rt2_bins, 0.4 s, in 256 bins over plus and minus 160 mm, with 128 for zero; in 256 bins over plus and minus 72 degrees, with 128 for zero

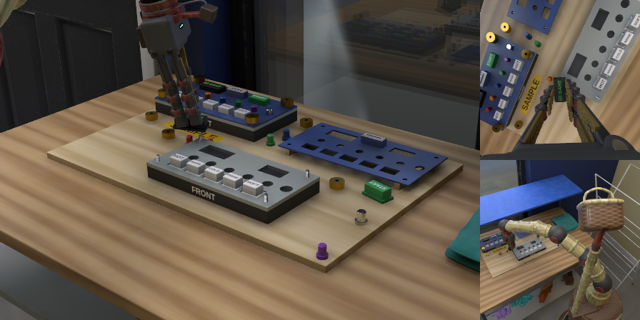R 607 507 98, 18 -9 -98, -73 -68 -7, 23. Base. Camera -6 -603 589, 49 76 -42, 83 -55 -3

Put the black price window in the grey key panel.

0 132 84 122 129 125 87 222 128 128 128
